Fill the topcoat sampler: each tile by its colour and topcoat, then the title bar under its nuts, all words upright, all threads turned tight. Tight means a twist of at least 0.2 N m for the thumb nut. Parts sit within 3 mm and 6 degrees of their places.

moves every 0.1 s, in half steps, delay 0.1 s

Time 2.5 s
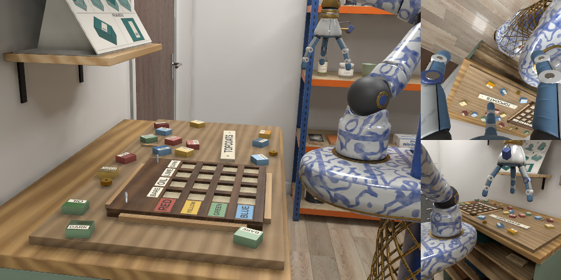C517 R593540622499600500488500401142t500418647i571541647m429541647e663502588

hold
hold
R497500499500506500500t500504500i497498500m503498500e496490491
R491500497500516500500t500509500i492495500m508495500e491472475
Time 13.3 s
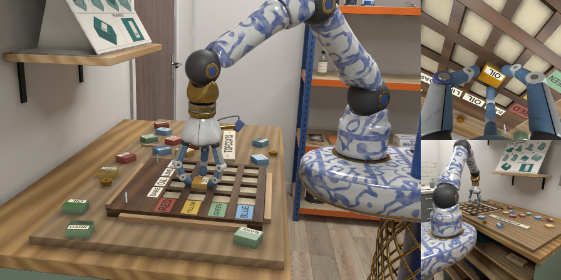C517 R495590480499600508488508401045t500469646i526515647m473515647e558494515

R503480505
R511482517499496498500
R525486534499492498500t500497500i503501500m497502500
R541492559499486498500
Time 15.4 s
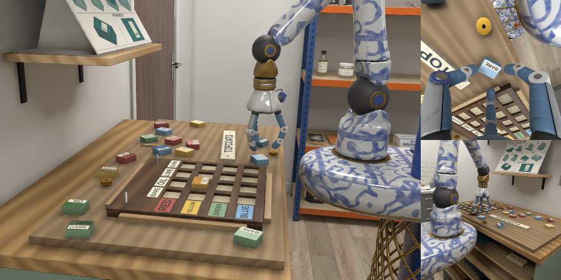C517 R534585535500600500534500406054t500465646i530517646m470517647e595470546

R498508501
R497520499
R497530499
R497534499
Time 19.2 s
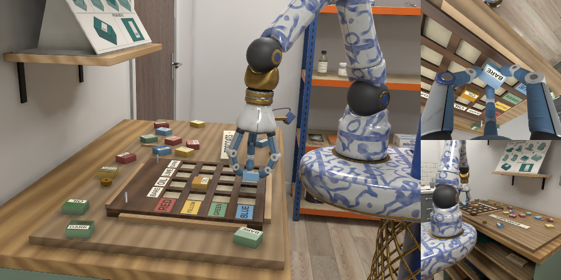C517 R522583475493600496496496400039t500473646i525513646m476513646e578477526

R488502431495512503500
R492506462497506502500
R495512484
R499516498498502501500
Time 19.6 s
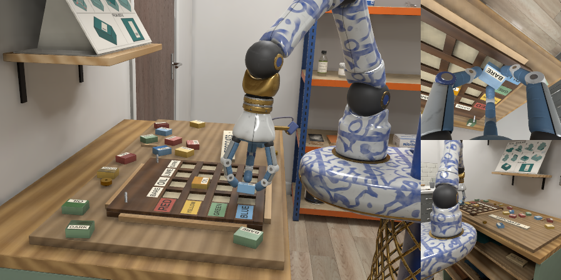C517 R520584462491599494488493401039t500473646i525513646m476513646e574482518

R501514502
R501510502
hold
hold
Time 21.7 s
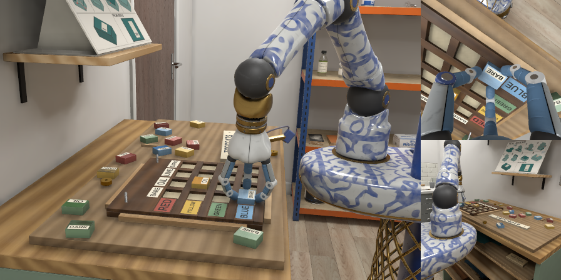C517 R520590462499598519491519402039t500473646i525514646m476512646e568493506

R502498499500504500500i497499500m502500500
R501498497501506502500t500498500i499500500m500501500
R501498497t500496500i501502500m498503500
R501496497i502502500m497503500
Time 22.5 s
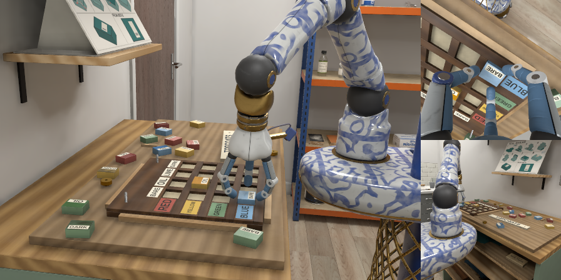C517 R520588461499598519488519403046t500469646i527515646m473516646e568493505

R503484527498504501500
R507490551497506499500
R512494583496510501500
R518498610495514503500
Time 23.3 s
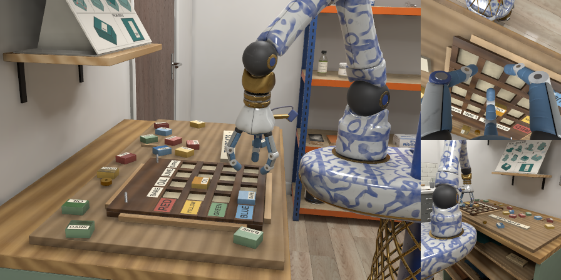C517 R525585496499599513473512404053t500465646i530517646m470517646e578477526

R520498631496516501500
R520498631496516501500
R520498631496516501500
R520498631496516501500
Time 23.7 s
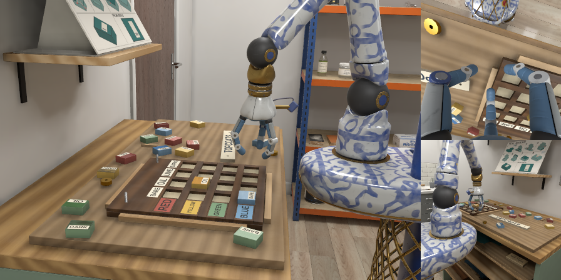C517 R530585524499600508462507408053t500465646i530517646m470517646e588472539

R520500631496516501500
R520500631494516499500
R520498631494516499500
R518498629497516499500
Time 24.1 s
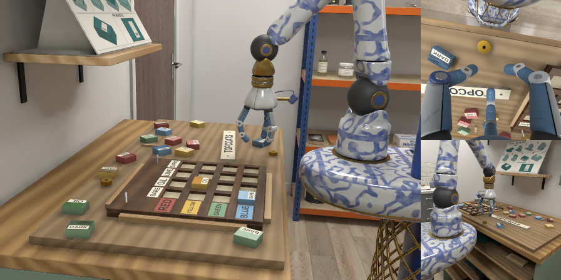C517 R534585552500600503451502413053t500465646i530517646m470517646e596470548

R517500616497516499500
R512500598497512499500
R507500565500508500500
R503498534
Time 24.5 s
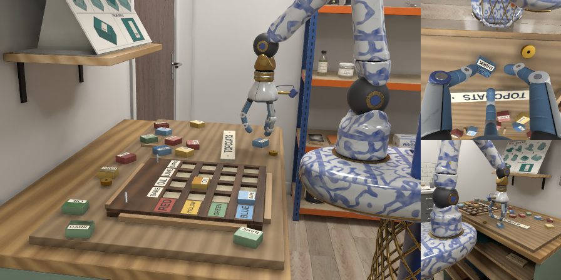C517 R538585575500600499442499418053t500465646i530517646m470517646e596470552

R500498514
hold
hold
R499500498500500500500
hold
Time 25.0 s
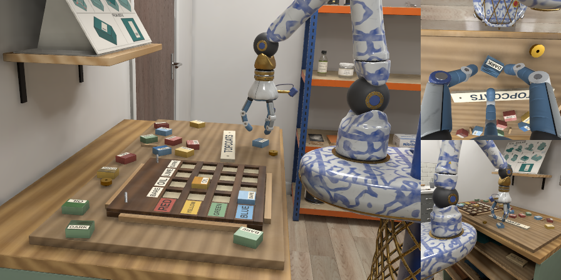C517 R538585578500600500442500419053t500465646i530517646m470517646e595470552

hold
R500502500
R500508500
R501520497
R501530497
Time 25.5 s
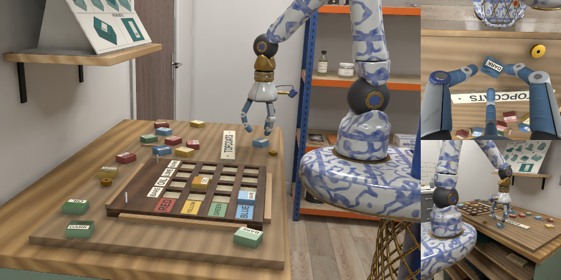C517 R538586578500600500442500419053t500465646i530517646m470517646e594470552

R501534497
R501532497
R501524497499500498500e474506493
R499512498
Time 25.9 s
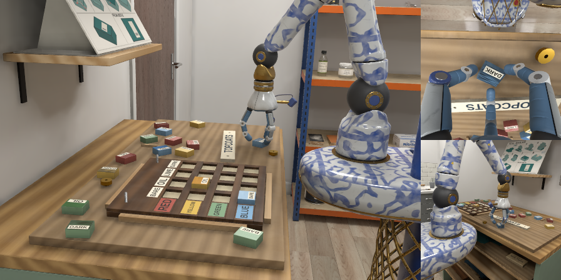C517 R538593577500600500442500419053t500465646i530517646m470517646e588471553

hold
hold
Rt500502500i498499500m502499500
R500500500t500504500i496498500m504498500
hold
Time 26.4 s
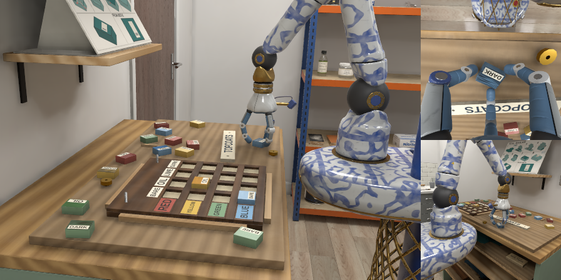C517 R538594577501600500442500419053t500466646i530517646m470517646e586472552

Rt500504500i496498500m504498500
Rt500504500i496498500m504498500
Ri496498500m504498500
Rt500504500i496498500m504498500
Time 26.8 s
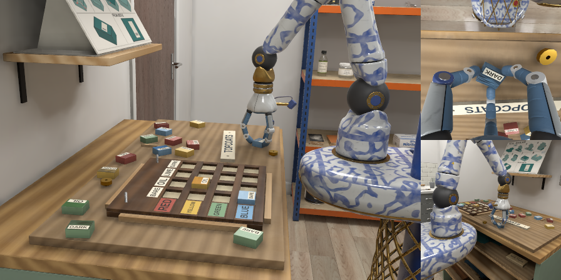C517 R538594577500600500442500419043t500471646i526515646m474515646e586472552

Rt500501500i498498499m502498499
Ri497498499m503498499
Rt500501499
Ri497499499m503499499
hold
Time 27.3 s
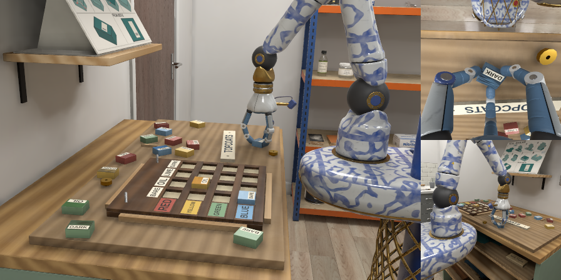C517 R538594577500600500442500419041t500472646i525514647m475514647e586472552

hold
R500492500
R500480500
R499460496
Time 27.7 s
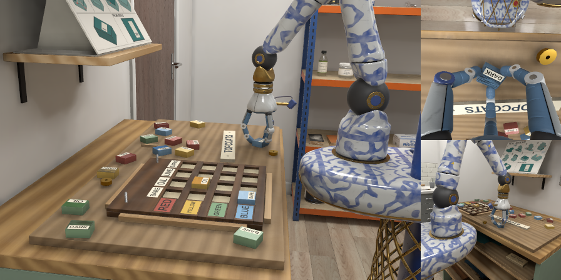C517 R538594577500600500442500419040t500472646i525514646m475514646e587472552

R497448485500496500500
R494458458499490503500m503500499
R490474430498486504500
R485488405498480504500
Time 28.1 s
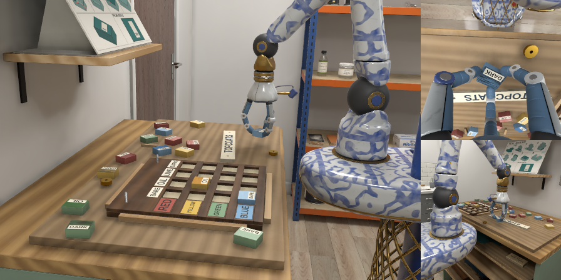C517 R537585573499600500444499417040t500472646i525514646m475514646e596470552

R481498388498476504500i497500499m503499499
R479502377496474505500
R479500375496474505500
R479500375497474507500i497499499
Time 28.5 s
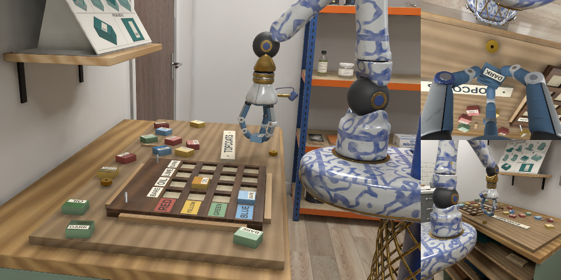C517 R533583549496600498459497409041t500472646i525514646m476514646e598469549

R479500375497474507500
R480500379497474507500
R481500388496476505500
R485502409496482505500
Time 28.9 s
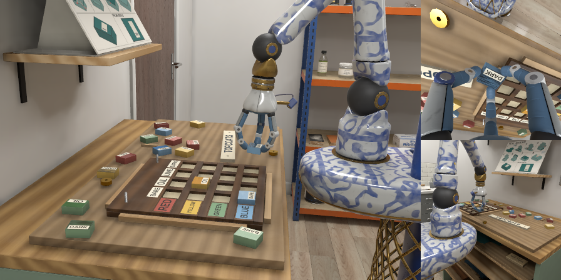C517 R529583523492600497477495403041t500472646i525514646m476514646e594470544

R489502436498486504500
R494506466
R497512488
R498516497
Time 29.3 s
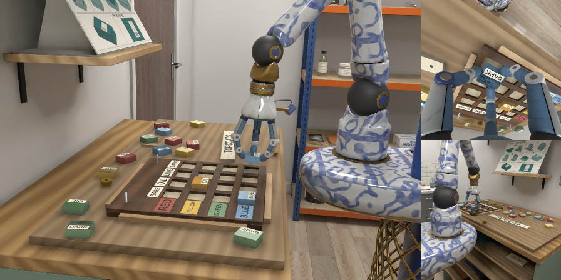C517 R526584508491599495488494401041t500472646i525514646m476514646e590471539

R500516500
R500510500498500501500
hold
hold
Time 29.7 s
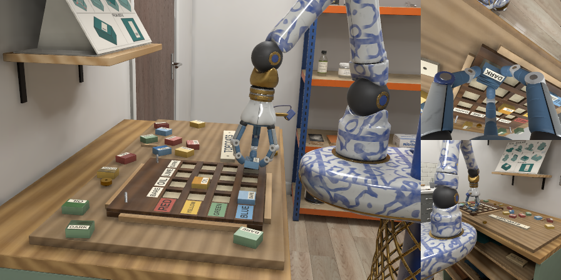C517 R526587507490599494488493401041t500472646i525514646m476514646e588472538

R499504503
R499506506499498498500
R498506504
R498506501
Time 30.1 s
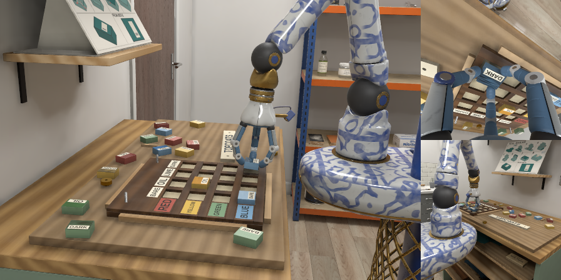C517 R526588508491599494488493401041t500472646i525514646m476514646e587472538

R500506500
R501506502
R503504505
R505502504
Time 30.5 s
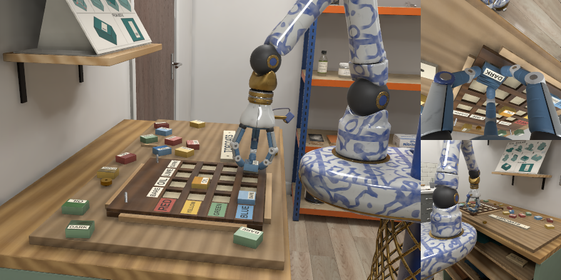C517 R526589508491599494489493401041t500472646i525514646m476514646e586472538

R501502502502500496500t500501500
R497502499505500489500
R496504498508500487500
R496506498508500487500
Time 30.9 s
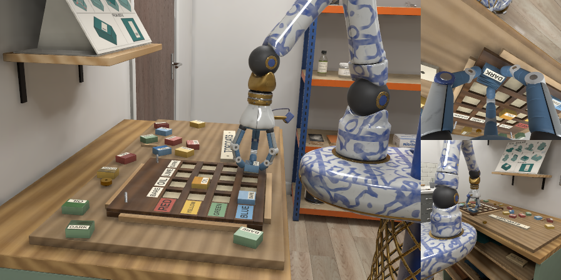C517 R526590509494600495488495401040t500472646i524514646m475514646e585473537

R496504498
hold
R500500500
hold
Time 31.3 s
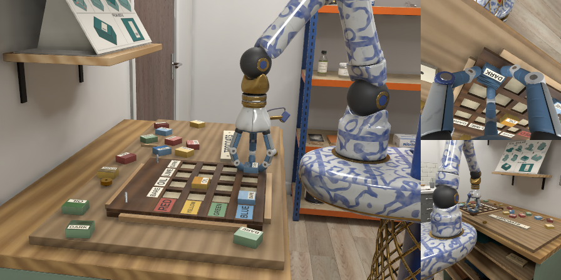C517 R526591508500600499488499401040t500472646i524514646m475514646e581474535

hold
R500500500
Rm503499499
R499500498500502500500i499500500m501500500
Rt500499500i501500500m499500500
R502498499t500498500i501501500m499501500
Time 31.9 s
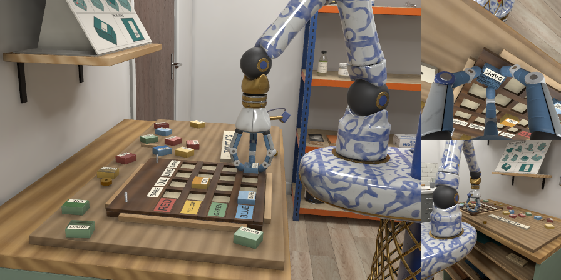C517 R526591508500600499488499401041t500472646i525514646m475514646e581474535

R502496499i501501500m499501500
R500492500
R498486501
R498480501m499500500
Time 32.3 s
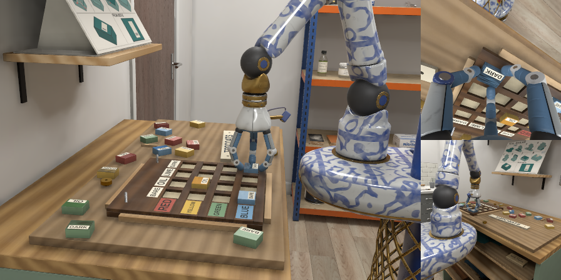C517 R526590508500600499487499401044t500470646i526515646m474515646e581474535

R495476503t500499500i501501500
R478476514498498501500
R456480527496494505500t500497500i503502500m497502500
R427488546494490509500t500495500i504502500m496503500
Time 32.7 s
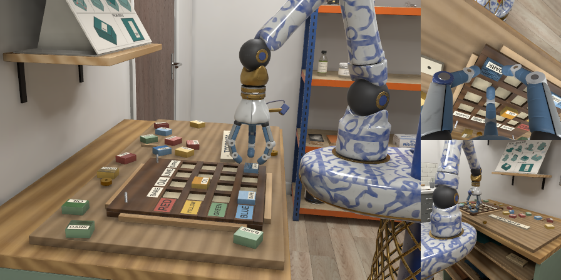C517 R524585509500600499488498401045t500470646i526515646m473515647e583473537

R404496558493488512500e461512507
R393500566492488513500m498501500e449518507
R389500568492488513500
R389500571491486516500
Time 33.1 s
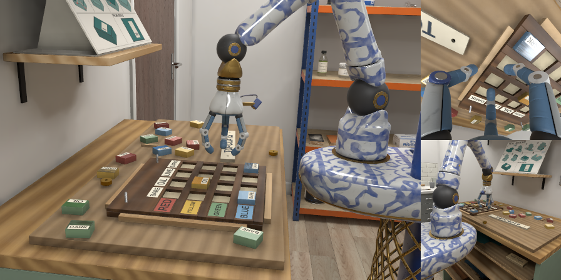C517 R504584521493600493496493400054t500465646i530517647m470518647e575476539

R389502571492486517500
R388502570492488517500
R389500568494488516500
R400500563494488516500
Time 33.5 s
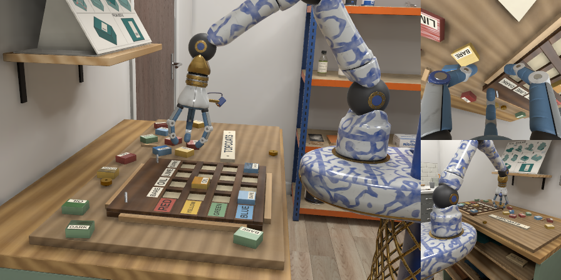C517 R480584536484598486507487401054t500465646i530517647m470517647e561483545

R417500552494490513500
R446500534497494509500
R472500516
R491500504
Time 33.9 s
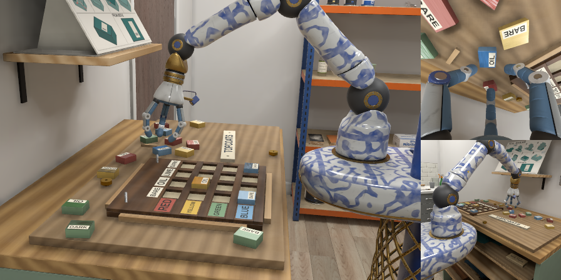C517 R463584547478596481516485402054t500465646i530517647m470517647e551491553

R497500499499500503500
hold
hold
R501502502
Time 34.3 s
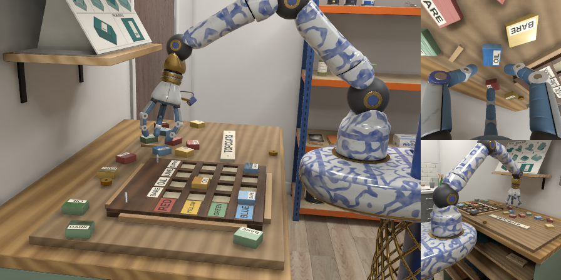C517 R461584547476595481516485403054t500465646i530517647m470517647e550491553

R501508502
R500518500500502500500
R502528499
R503534501501502502500
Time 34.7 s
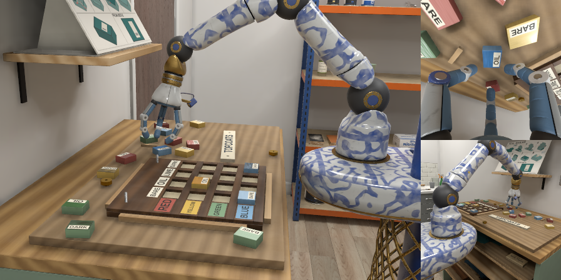C517 R461586547476595481516485402054t500465646i530517647m470517647e550492553

R503532501
R502522499500502500500
R502512499
hold
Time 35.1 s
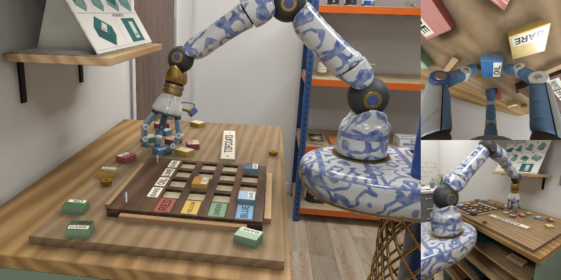C517 R461592547475595482514485402054t500465646i530517647m470517647e548493554

hold
R500500500t500502500i498499500m502499500
Rt500507500i496498500m504498500
Rt500509500m504498500
Rt500504500i496498500m504498500
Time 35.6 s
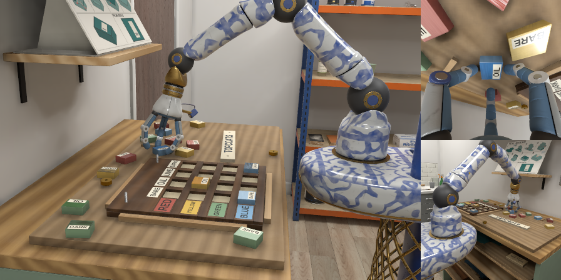C517 R462593547475595482514485402051t500467646i529517647m471517647e548494554

Rt500504500i496498500m504498500
Ri496497500m504498500
Ri496498499m503498499
Rt500502499
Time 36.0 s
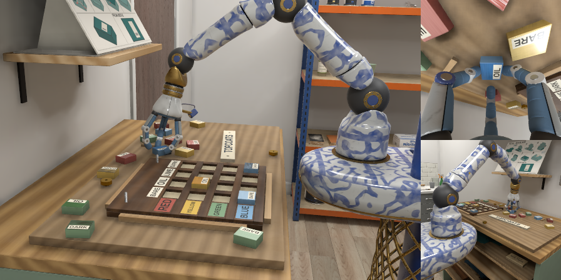C517 R462593547475595482514485402041t500472646i525515647m476514647e548494554

Rt500504499i496497498m503498499
hold
Ri497496499
hold
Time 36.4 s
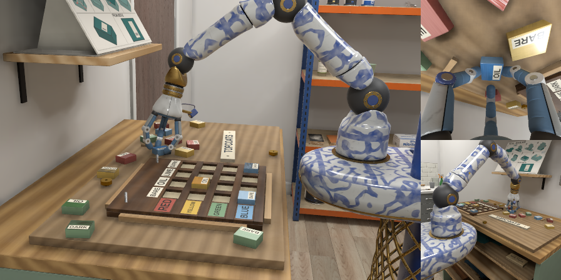C517 R462593547475595482514485402037t500473646i524515646m478512646e548494554

hold
R500490500
R500478500
R507458496
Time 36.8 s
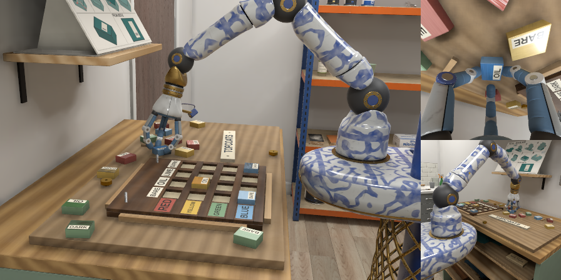C517 R462592547475595482514485402037t500473646i524516647m479512645e548493554

R513446487498496501500
R531454463499488503500
R550474438501480502500e544464476
R567488417502474503500i497495499e548464471
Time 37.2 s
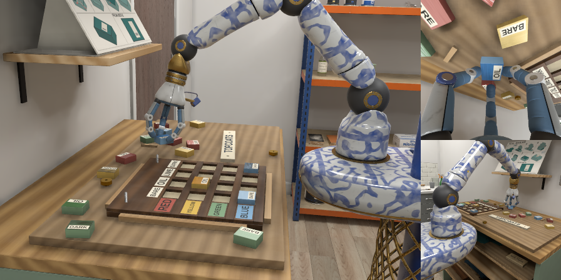C517 R465583544475595480518485403037t500473646i524516647m479512645e554488552

R579496405501470504500e551464476
R582498400499468503500
R582500400499468503500
R582500400499468503500
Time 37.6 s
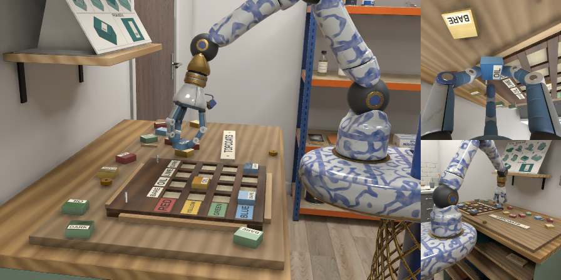C517 R481582524476594476539487409037t500473646i524515647m479512645e565480547

R582500400498466504500
R582500400498466504500
R582500400499468503500
R581498398499468503500
